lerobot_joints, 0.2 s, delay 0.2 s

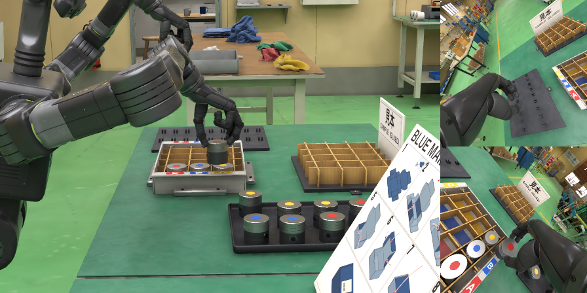R joints 128 43 -93 123 -103 79 -108, 478 -101 116, 3 0 -100, 98 18 2, 40, tips 15 19 124, 24 75 125, 6 73 125, -10 42 56, -22 42 51. L joints 131 69 -69 109 92 -103 39, 441 335 257, 0 0 -100, -100 1 0, 13, tips 15 -32 124, 23 -61 125, 6 -61 125, -10 -40 65, -21 -39 60. Torso joints 148. Base. Camera 233 -1532 486, 17 95 -26, 98 -18 -2
{"right_j1.pos": 127.8, "right_j2.pos": 42.6, "right_j3.pos": -92.8, "right_j4.pos": 123.0, "right_j5.pos": -103.3, "right_j6.pos": 79.4, "right_j7.pos": -107.5, "right_grip.pos": 42, "right_thumb_x.pos": 15.1, "right_thumb_y.pos": 19.2, "right_thumb_z.pos": 124.1, "right_index_x.pos": 23.6, "right_index_y.pos": 75.0, "right_index_z.pos": 125.5, "right_middle_x.pos": 5.8, "right_middle_y.pos": 73.3, "right_middle_z.pos": 124.7, "right_ring_x.pos": -9.7, "right_ring_y.pos": 41.8, "right_ring_z.pos": 56.2, "right_little_x.pos": -22.0, "right_little_y.pos": 41.6, "right_little_z.pos": 50.9, "left_j1.pos": 131.0, "left_j2.pos": 69.3, "left_j3.pos": -69.1, "left_j4.pos": 109.3, "left_j5.pos": 91.8, "left_j6.pos": -102.9, "left_j7.pos": 39.3, "left_grip.pos": 14, "left_thumb_x.pos": 14.7, "left_thumb_y.pos": -32.4, "left_thumb_z.pos": 124.4, "left_index_x.pos": 23.3, "left_index_y.pos": -60.5, "left_index_z.pos": 125.1, "left_middle_x.pos": 6.2, "left_middle_y.pos": -61.1, "left_middle_z.pos": 125.3, "left_ring_x.pos": -9.6, "left_ring_y.pos": -40.2, "left_ring_z.pos": 65.5, "left_little_x.pos": -21.2, "left_little_y.pos": -39.0, "left_little_z.pos": 59.8, "t1.pos": 147.9, "forward.pos": 0.0, "left.pos": 0.0, "turn_left.pos": 0.0}

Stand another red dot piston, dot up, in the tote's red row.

{"right_j1.pos": 126.3, "right_j2.pos": 32.8, "right_j3.pos": -88.9, "right_j4.pos": 126.1, "right_j5.pos": -101.6, "right_j6.pos": 74.9, "right_j7.pos": -109.4, "right_grip.pos": 26, "right_thumb_x.pos": 16.1, "right_thumb_y.pos": 32.9, "right_thumb_z.pos": 121.4, "right_index_x.pos": 22.6, "right_index_y.pos": 66.8, "right_index_z.pos": 124.2, "right_middle_x.pos": 5.8, "right_middle_y.pos": 69.3, "right_middle_z.pos": 123.7, "right_ring_x.pos": -10.7, "right_ring_y.pos": 43.7, "right_ring_z.pos": 55.3, "right_little_x.pos": -21.7, "right_little_y.pos": 41.7, "right_little_z.pos": 50.8, "left_j1.pos": 130.6, "left_j2.pos": 69.5, "left_j3.pos": -69.3, "left_j4.pos": 109.5, "left_j5.pos": 91.7, "left_j6.pos": -102.5, "left_j7.pos": 39.3, "left_grip.pos": 14, "left_thumb_x.pos": 14.8, "left_thumb_y.pos": -33.1, "left_thumb_z.pos": 124.4, "left_index_x.pos": 23.2, "left_index_y.pos": -60.5, "left_index_z.pos": 125.0, "left_middle_x.pos": 6.2, "left_middle_y.pos": -61.2, "left_middle_z.pos": 125.4, "left_ring_x.pos": -9.6, "left_ring_y.pos": -40.3, "left_ring_z.pos": 66.4, "left_little_x.pos": -20.8, "left_little_y.pos": -38.7, "left_little_z.pos": 59.2, "t1.pos": 150.0, "forward.pos": 0.0, "left.pos": 0.0, "turn_left.pos": 0.0}
